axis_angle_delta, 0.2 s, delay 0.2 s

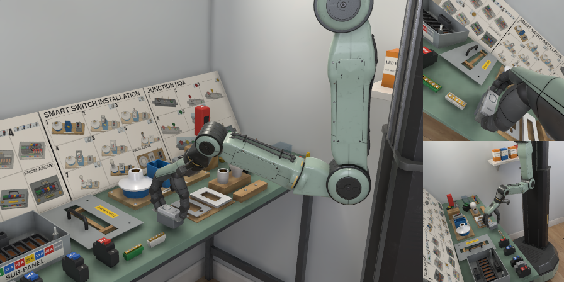R 477 -63 871, 1 -1 -100, 86 -51 1, 68, tips 19 11 149, 31 97 150, 9 98 150, -13 50 70. Base. Camera 172 1089 1518, 16 -92 -35, -98 -17 2

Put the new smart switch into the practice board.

position: 1.8 -4.1 6.7; rotation: 0.03 0.96 0.28 0.1; gripper: 5.3; thumb: 0.2 2.9 -0.4; index: -0.1 -1.3 -0.1; middle: -0.1 -1.3 -0.3; ring: 0.0 0.1 -0.3
base: 0.0 0.0 0.0
